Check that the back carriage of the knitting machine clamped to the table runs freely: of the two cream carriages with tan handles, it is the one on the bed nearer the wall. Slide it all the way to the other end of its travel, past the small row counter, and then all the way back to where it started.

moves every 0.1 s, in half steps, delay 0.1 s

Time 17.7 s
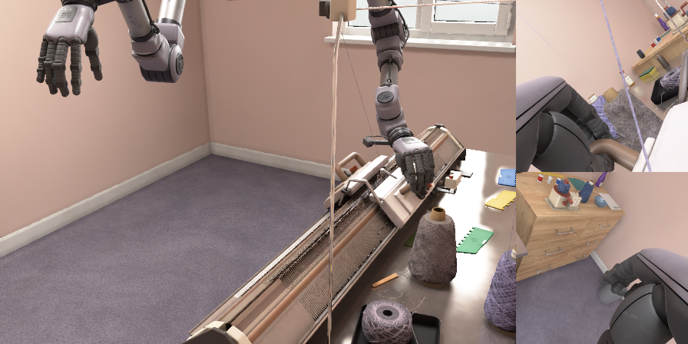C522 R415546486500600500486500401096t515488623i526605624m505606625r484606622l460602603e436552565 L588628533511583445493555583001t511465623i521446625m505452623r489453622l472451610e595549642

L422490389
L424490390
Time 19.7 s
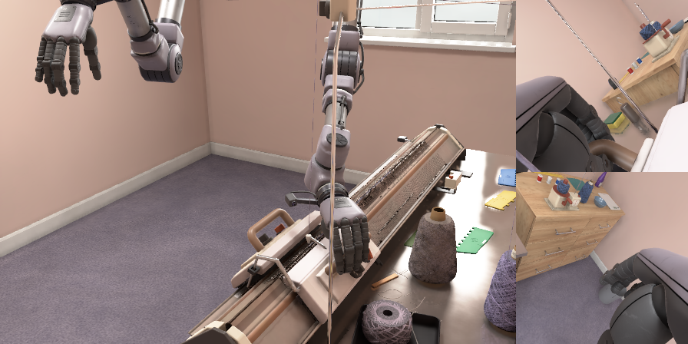C522 R414545486500600500486500401096t515488623i526605624m505606625r484606622l460602603e436552565 L532629450510583445493556583000t510465623i521447625m505452623r489453622l472451610e547561565

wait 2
L492488492t504486496i499508497m500502499
Lt501500500i500501500m500501500
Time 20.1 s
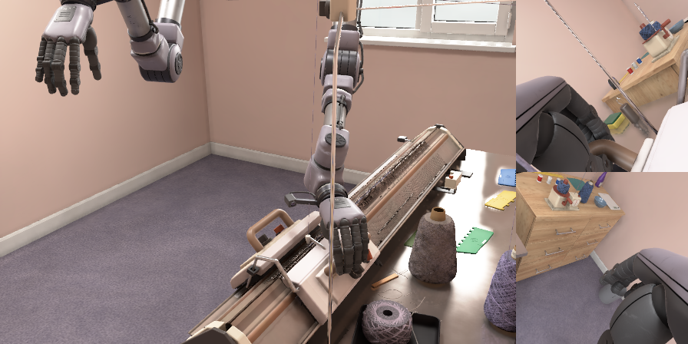C522 R414545486500600500486500401096t515488623i526605624m505606625r484606622l460602603e436552564 L532629449510583445493556583000t510465623i521447625m505452623r489453622l472451610e547560564

L493488495t500501500i500499500m500499500r500499500l500499500
L495490496
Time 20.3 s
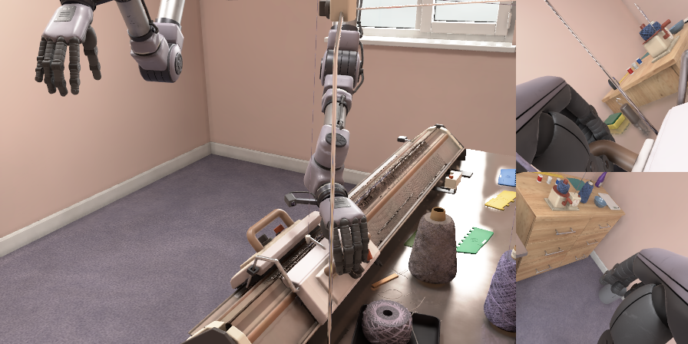C522 R414545486500600500486500401096t515488623i526605624m505606625r484606622l460602603e436552564 L532628449510583445493556583002t509467623i521447625m505452624r489453622l472451610e547561564

Lt501497499i500499500m500499499r500498500l500498500
L497494501t501497499i500498500m500499499r500498500l500498500
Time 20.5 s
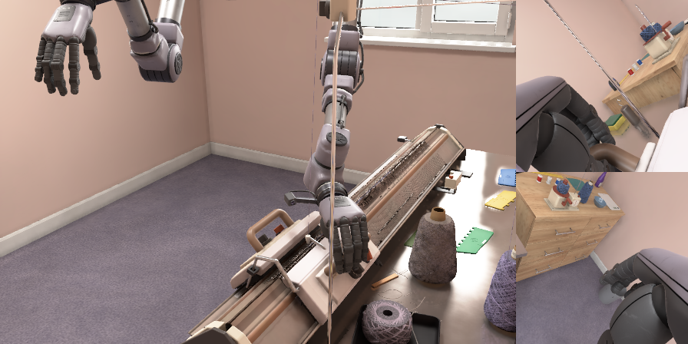C522 R414545486500600500486500401096t515488623i526605624m505606625r484606622l460602603e436552564 L532628449509583445493556583007t509470624i521446625m505451624r489452622l472451610e547561565

L497486507t501500499i501495500m500495500r500495500l499496500
L496476514t504504499i501490500m500488500r499490500l497486501
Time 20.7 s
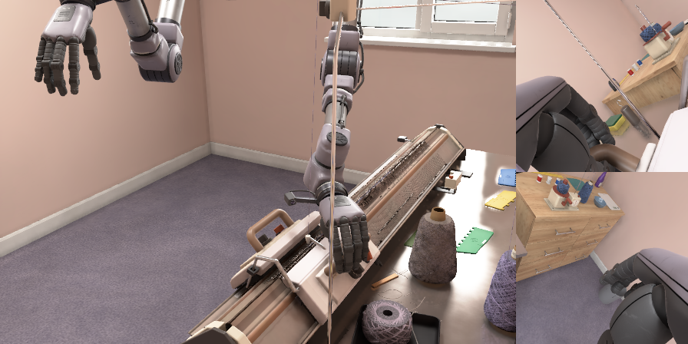C522 R414545486500600500486500401096t515488623i526605624m505606625r484606622l460602603e436552565 L532627449509583445493556583009t509471624i521446625m505449624r489451622l471450610e547561565

L500460526t507506500i501487501m500483500r498481501l497484501
L506448536t507509500i501487501m500480500r498480501l497484500
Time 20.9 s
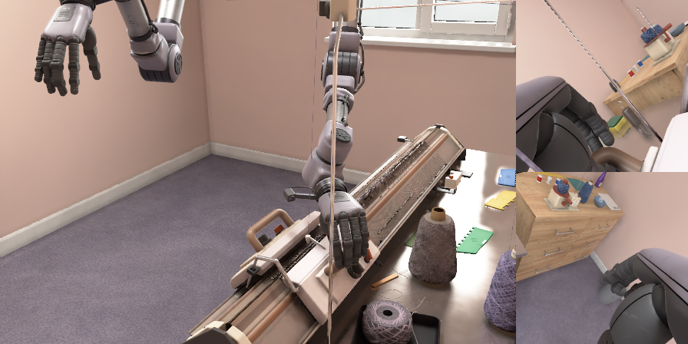C522 R414545486500600500486500401096t515488623i526605624m505606625r484606622l460602603e436552565 L531625451509583444493556582018t510475624i522441625m505443625r489447622l470445610e549562568

L518440549t504511500i501488500r499488500l497486499
L527432558t500500501i500499500m500500501r500498499l499496499
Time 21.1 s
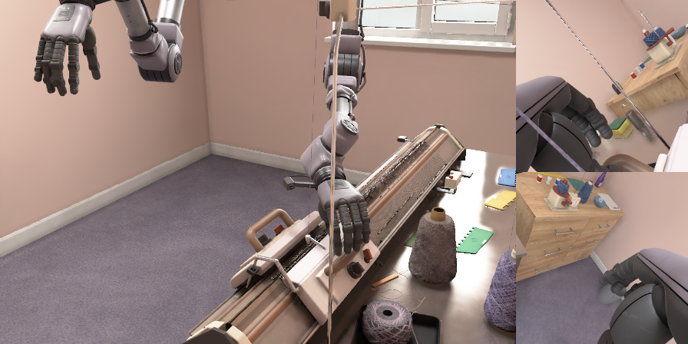C522 R414545486500600500486500401096t515488623i526605624m505606625r484606622l460602603e436552565 L532619454509583445493556582033t515479624i522432626m505431625r487433623l468433611e551565575

L537434564t499499501i500499500m500502501r500498499l499497499
L545442566t499501500i500497500m500498500r499494500l499496500
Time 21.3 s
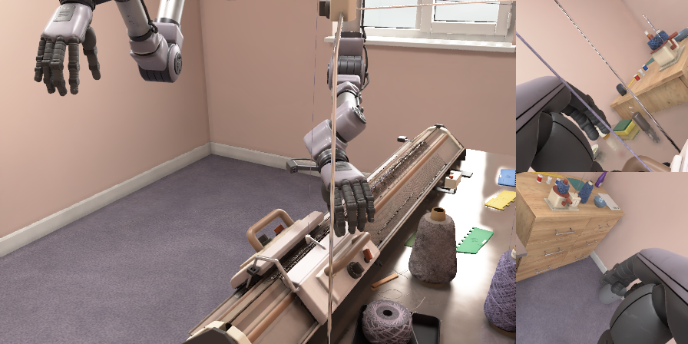C522 R414545486500600500486500401096t515488623i526605624m505606625r484606622l460602603e436552565 L535611460509583445493556583043t516484624i523427625m505426625r487429622l466427610e555567584

R500500500 L551450568t500507500i501492500m500492500r499491500l498492500
L554456572t500510500i501490500m500490500r499490500l499493500
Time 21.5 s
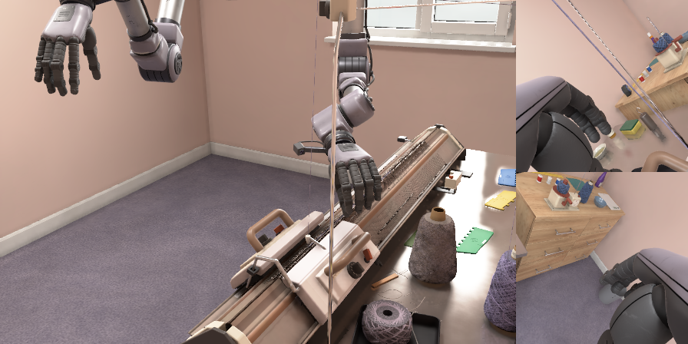C522 R414545486500600500486500401096t515488623i526605624m505606625r484606622l460602603e436552565 L539605468509583445493556583040t515482624i523427626m505427625r487427622l466426609e560569592

L557460575t500511500i501489500m500489500r499489500l498492500
L555468570t500511500i501489500m500489500r499489500l498491499
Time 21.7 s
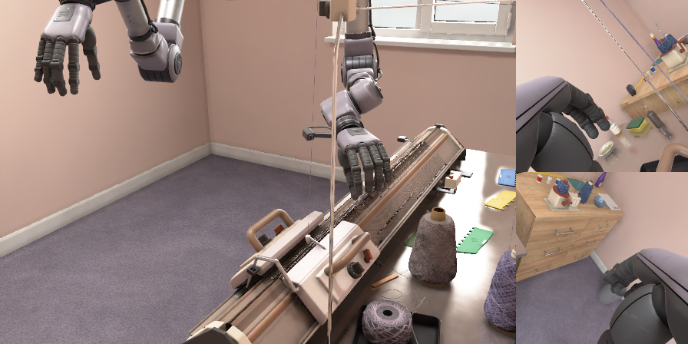C522 R414545486500600500486500401096t515488623i526605624m505606625r484606622l460602603e436552565 L545599475509583445493556583052t515488624i523421626m505421625r486420622l465420610e567569600

L545476557t500511500i501489500m500489500r499489500l498490498
L534482543t500511500i501489500m500489500r499490500l498491497
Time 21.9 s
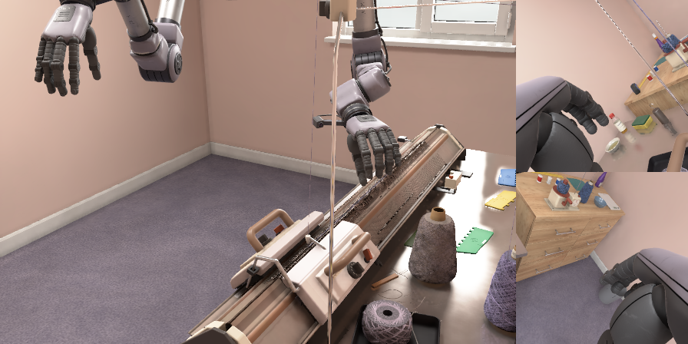C522 R414545486500600500486500401096t515488623i526605624m505606625r484606622l460602603e436552565 L551596483509583445493556583066t515495624i524414626m505413625r486413622l464415609e576567607

L518490523t500511500i501490500m500489500r499490500l498491497
Lt500510499i501493500m500489500r499491500l498492497
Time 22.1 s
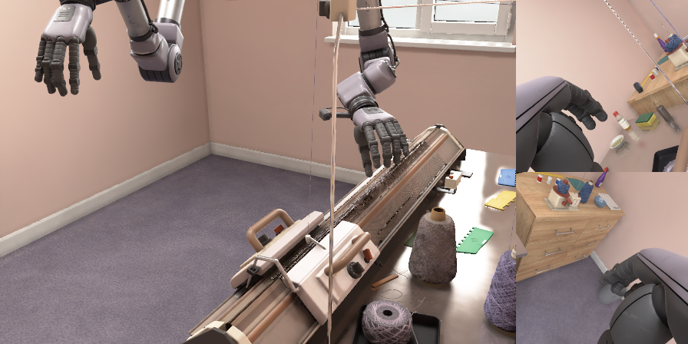C522 R414545486500600500486500401096t515488623i526605624m505606625r484606622l460602603e436552565 L555594488509583445493556583081t515502625i525406626m505406626r485406622l463408608e582565611

Li501495500m500491500r499492500l498493496
Li501495499r499494500
